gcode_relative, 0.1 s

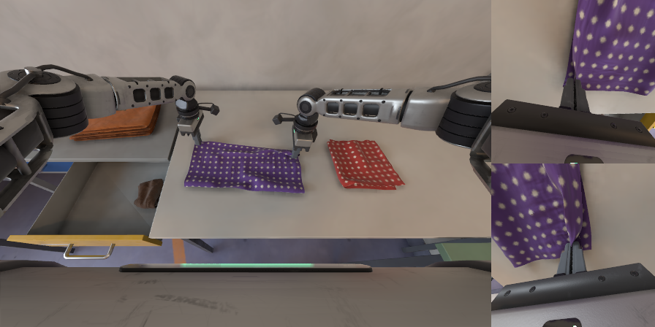R 473 -180 823, -12 0 -99, 99 -12 -11, 2. L 534 183 825, -11 -1 -99, -99 13 11, 2. Base. Head 0 57. Camera 110 0 1327, 54 0 -84, 0 -100 0

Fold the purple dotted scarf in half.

T1 G91 G1 X1.1 Y-0.4 Z-1.4 A0.0 B0.0 C0.0 S0.0
T2 G91 G1 X0.9 Y0.7 Z-1.4 A0.4 B0.6 C0.0 S3.1
